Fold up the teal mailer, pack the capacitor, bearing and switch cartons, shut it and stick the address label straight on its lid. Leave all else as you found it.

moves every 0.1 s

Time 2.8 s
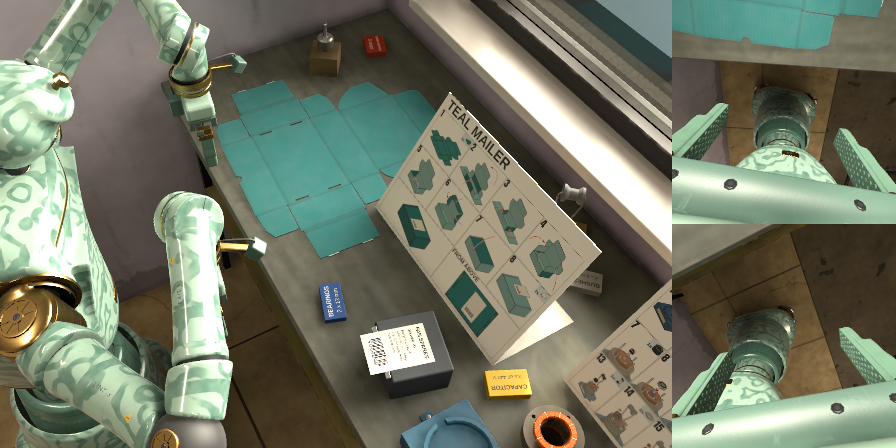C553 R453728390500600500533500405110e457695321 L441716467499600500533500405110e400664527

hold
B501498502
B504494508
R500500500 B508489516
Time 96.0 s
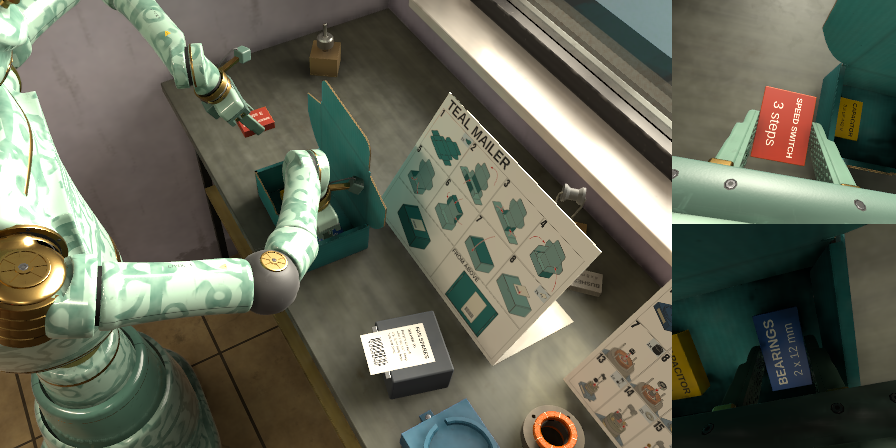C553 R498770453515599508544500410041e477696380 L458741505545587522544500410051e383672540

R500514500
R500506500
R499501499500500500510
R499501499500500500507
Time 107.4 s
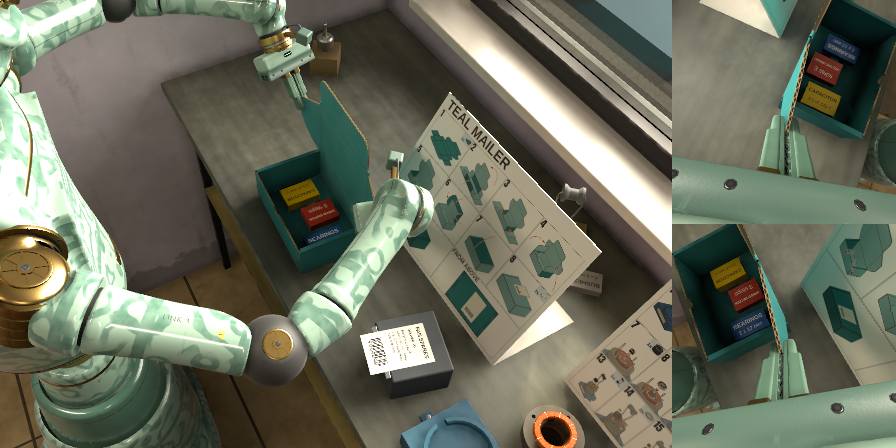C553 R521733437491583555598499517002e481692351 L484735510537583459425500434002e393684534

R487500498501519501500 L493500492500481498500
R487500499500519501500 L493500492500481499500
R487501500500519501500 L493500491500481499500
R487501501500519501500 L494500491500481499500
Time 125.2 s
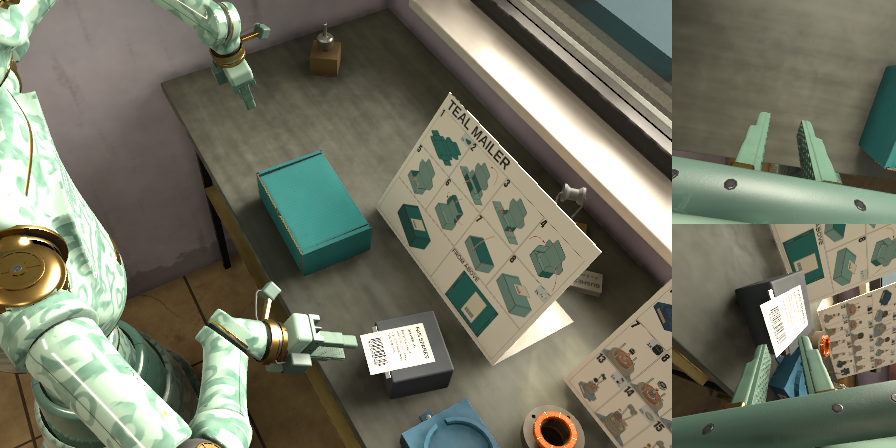C553 R509746379586548519547412510030e464682307 L453745525515598508543500410030e380663541

R507520501504501482500
R509519501504500483500
R513512502503500488497
R516506503501500494500
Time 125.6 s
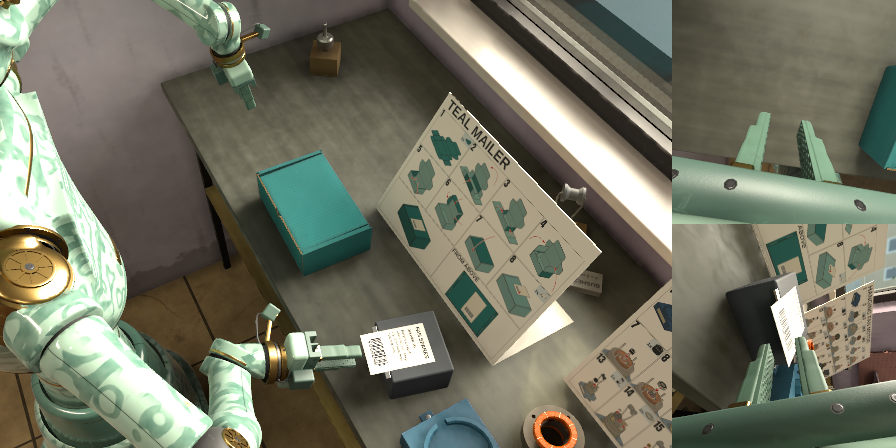C553 R513754379594526521526403505024e467692314 L453745525515598508543500410030e380663541

R515502503
R511500503
R506499501
hold
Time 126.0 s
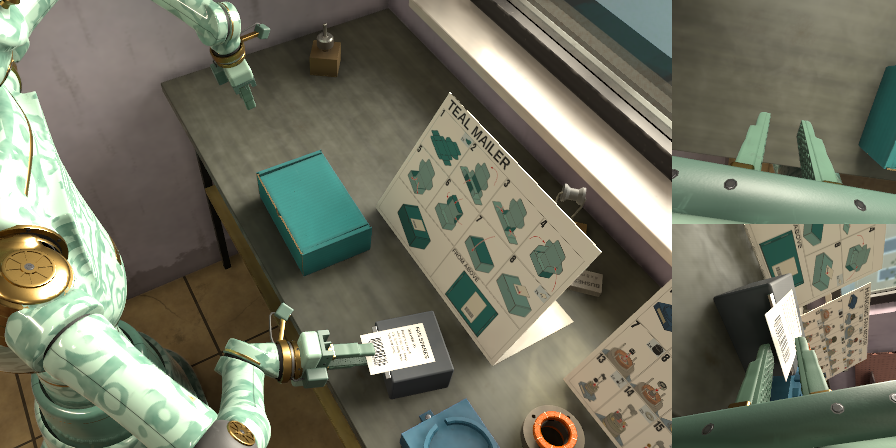C553 R518755381595524521524403505024e468692316 L453745526516598508543500410030e380663541

hold
R499500500500500500476
hold
hold
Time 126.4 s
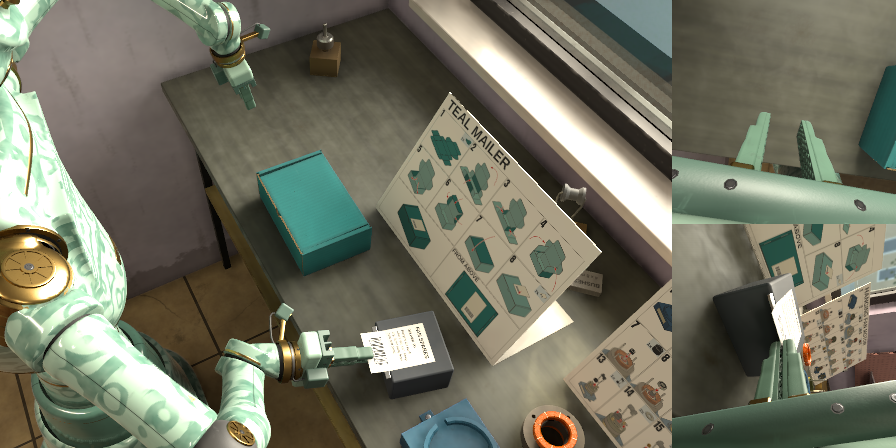C553 R518754381595524521523403505000e468692316 L453745525516598508543500410030e380663541

hold
hold
hold
R498498500e502495500 L503499497
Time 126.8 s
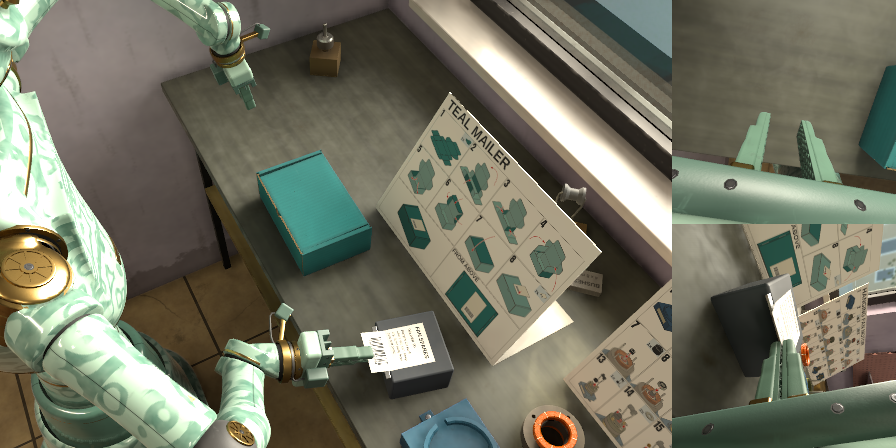C553 R518754381595523521523403505000e468692316 L453745525516598508543500410030e380663541

R496493499 L507499494
R494484499 L511498490
R494477498 L513497488
R493471499 L515497488
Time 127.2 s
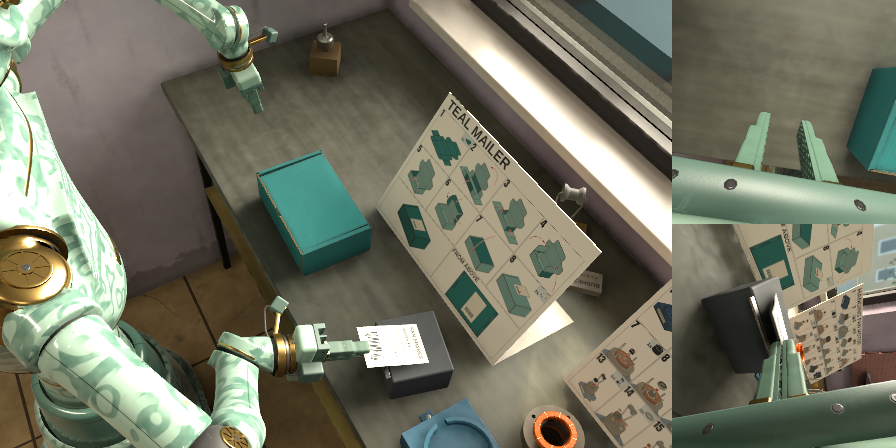C553 R516747380595525521524403505000e467689313 L458744521515599508543501410030e385663539

R493467502 L515498489500499500500
R490468513500498500500 L514498488
R487471525500496500500e506494506 L514497488500500500503
R485480538500494499500e515501520 L514498488
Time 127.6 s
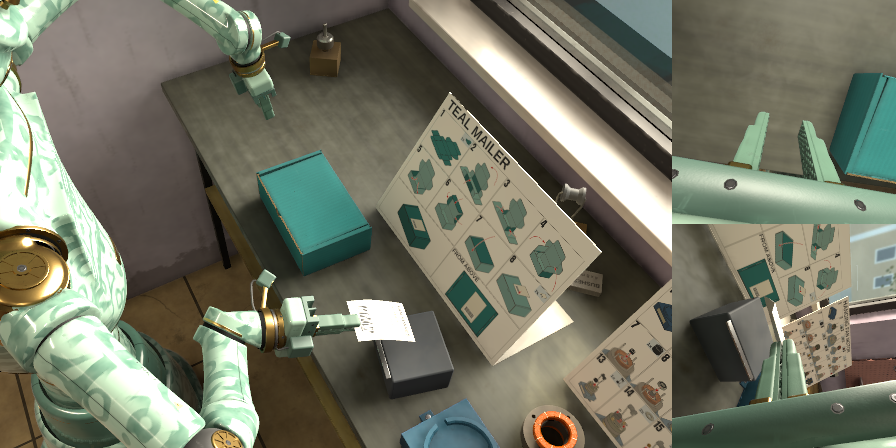C553 R511734387594525524524403506000e467685311 L464744516515599508544501410033e392662536

R484488547500493499500e520508531 L515498488499500500500
R484493551500494500500e521512536 L515498488
R484494550500494500500e518514539 L514498488
R483496548501494500500e515514539 L514497488500500501500
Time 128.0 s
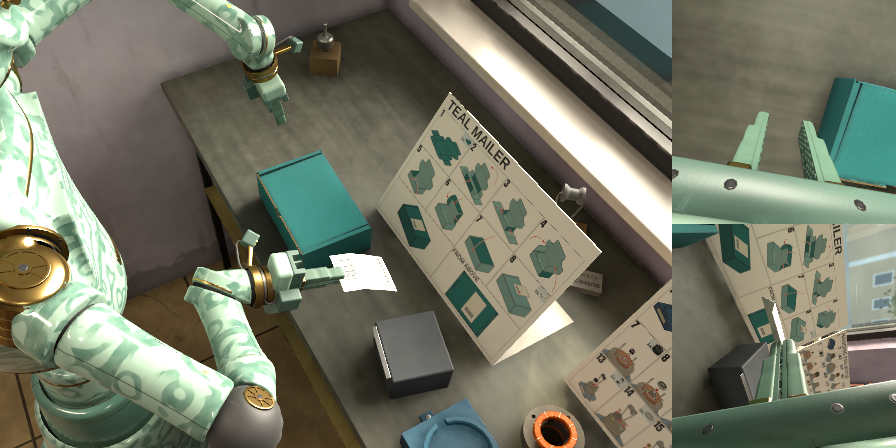C553 R505731409591525533523403508000e475689325 L470743511514599507544500410033e398662532

R482499546501494500500e512514540 L514498488
R483501545500495500500 L515498488
R483502544500496500500 L514498488
R482504543500497500500 L514497488
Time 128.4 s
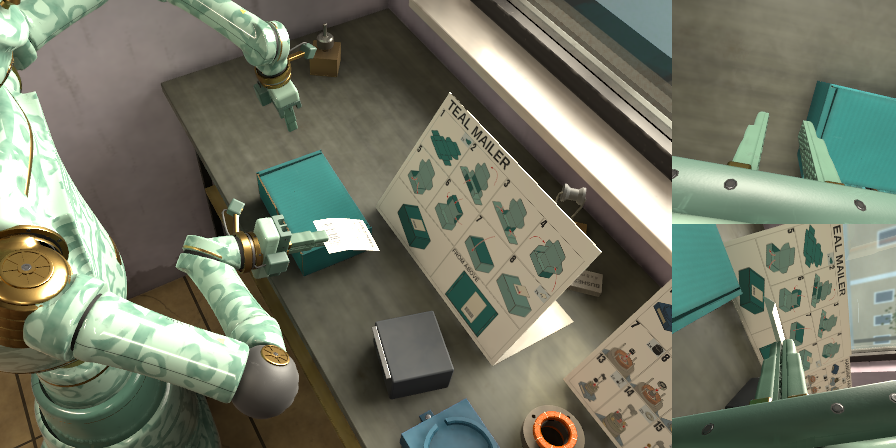C553 R497732428589524539523403509000e479696342 L477742506513599507544501410033e405663527

R482505541500498500500e500517541 L514497488500499500500
R482506539500498500500e498515541 L514497488
R482507539500498500500e495515540 L515498488
R482508539500498500500e492515539 L514498487499500500500
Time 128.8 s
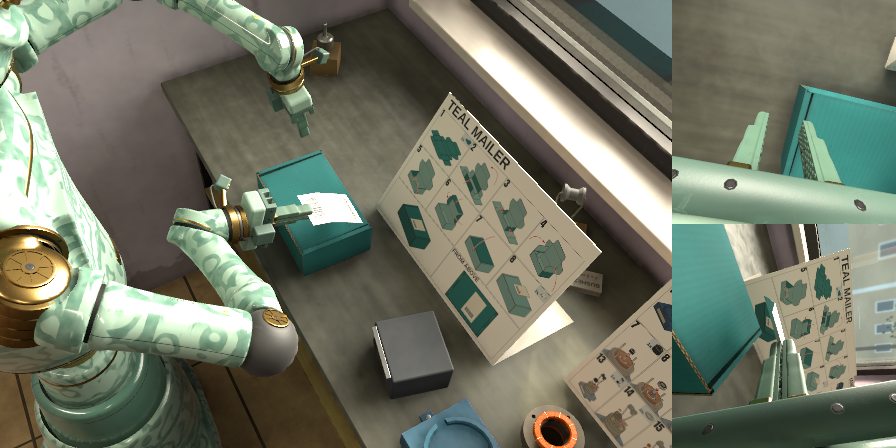C553 R490735445588524541522403510000e477704360 L483742501513599507545501410033e411663521

R483507538500498500500e491512537 L514498488499500500503
R484506533500498500500e491509531 L511498490
R488505525500498500500 L509498492
R493502513 L505498495
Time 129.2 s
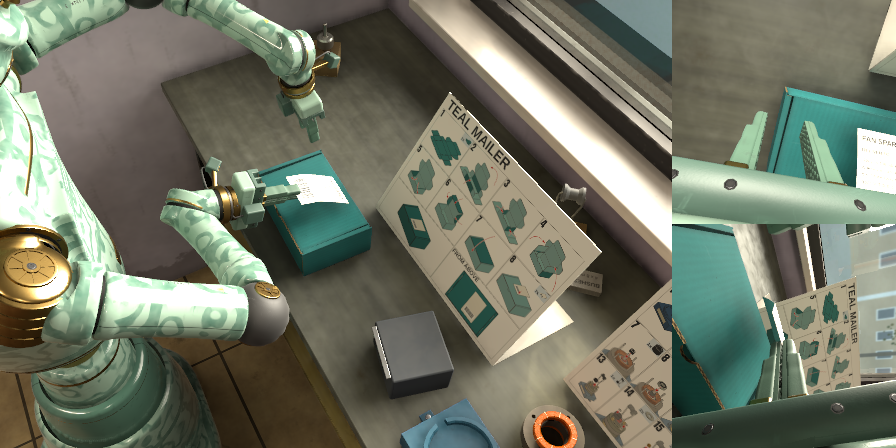C553 R484737458587524543522403511000e473708374 L488741497513599506545500410036e415664516

R497500504
hold
hold
R500505499
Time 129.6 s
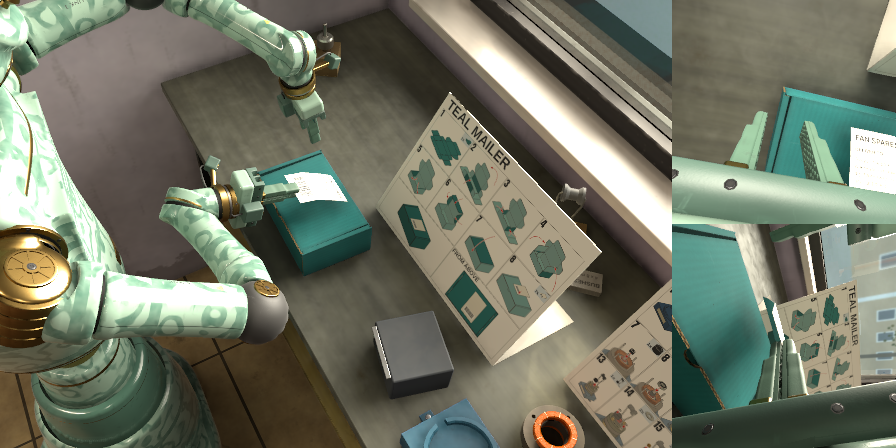C553 R484737458587524543522403511000e473709375 L488741497513599506545500411036e415664516

R500511497
R499516496500499500500
R499518496
R499518496500499500500
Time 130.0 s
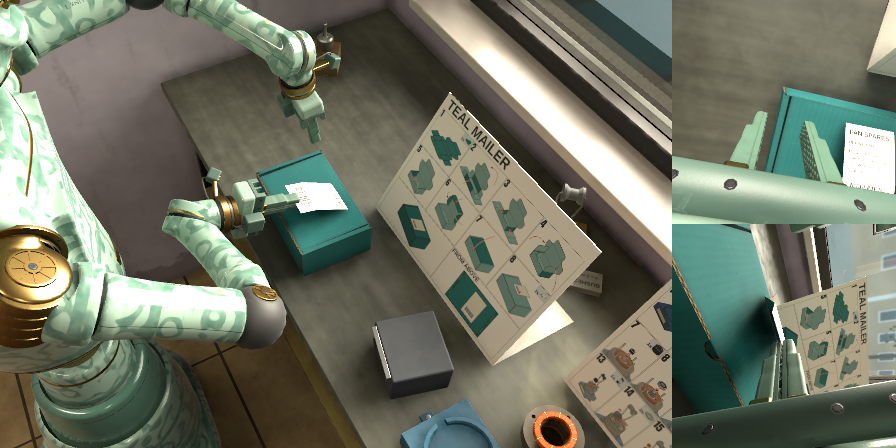C553 R484744457587524544522403511000e472710374 L488741497513599506545500410036e415664516

R498516497e499502500
R497514498
R498511498
R498509498
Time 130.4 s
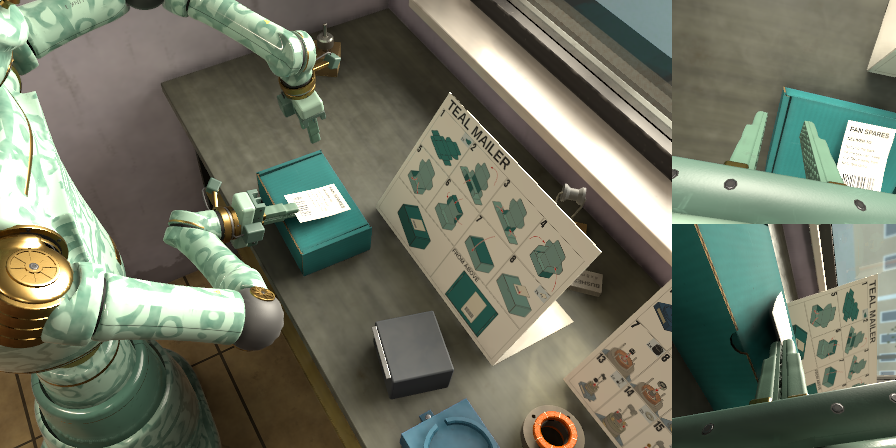C553 R483750456586524544522403511000e471712374 L488741497513599506545500411036e415664516

R498506499 L501500498
L505502489501500499500
L510505477502500498500
R500500499 L516508464502500496500
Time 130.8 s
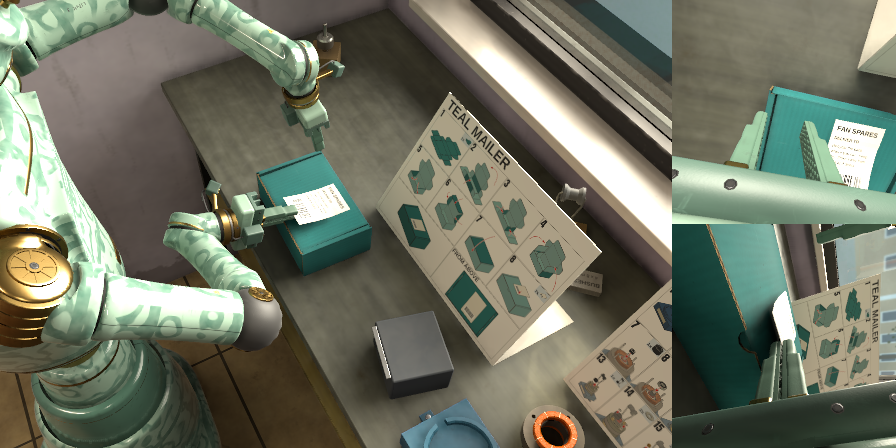C553 R483751456586524544522403511000e471713374 L491743491515599508545501411036e418665513

L519509456502500495500
L520510454502500495500e520505464
L520511456502500495500
L517516463502500496500
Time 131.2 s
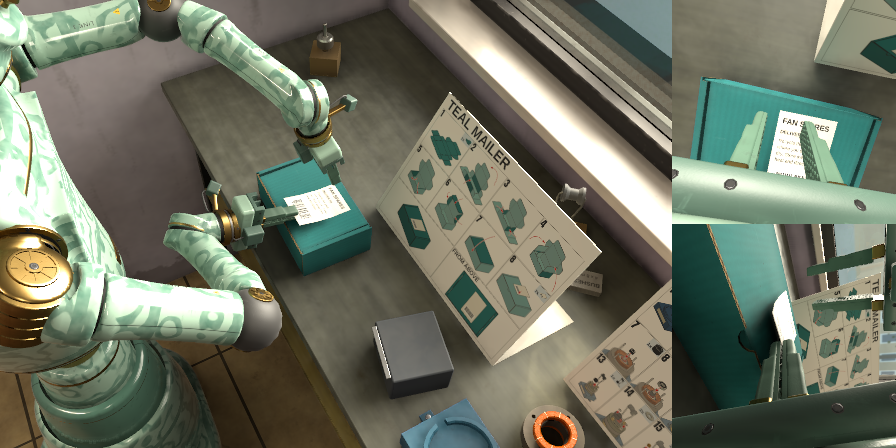C553 R483752456586524544522403511000e470713374 L499748472521597511545500411036e426668498

L512520473502500497500
L506520486501500498500
L502518496
L500513501
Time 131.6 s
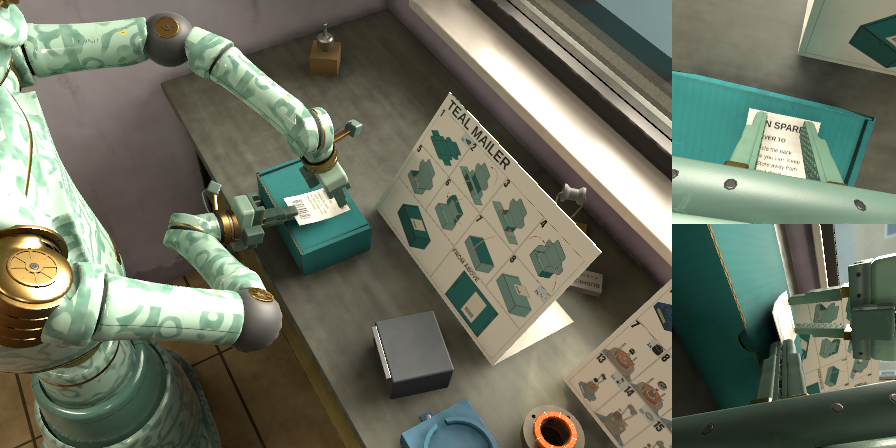C553 R483752456586524544522403511000e470713374 L502756466523597512545501411036e429675490

L499508501
L499505501
L499505501500500500500
hold
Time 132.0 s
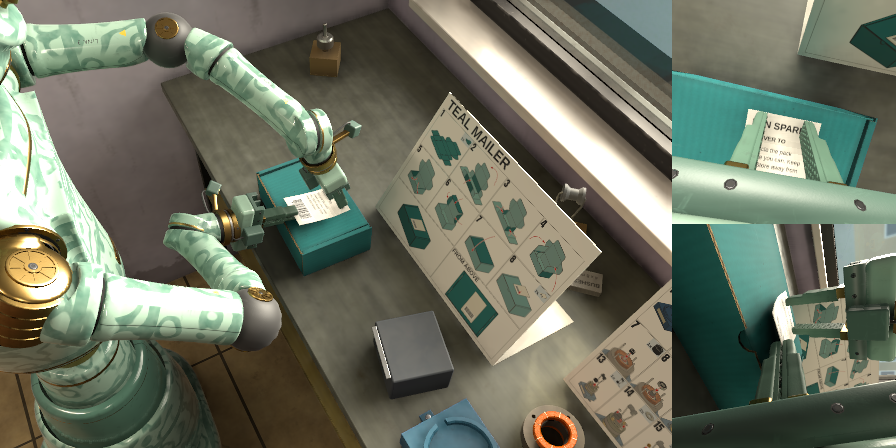C553 R483751456586524544522403511000e471713374 L502756466524596512545500411035e429676490

hold
R500499500500500500512
hold
hold
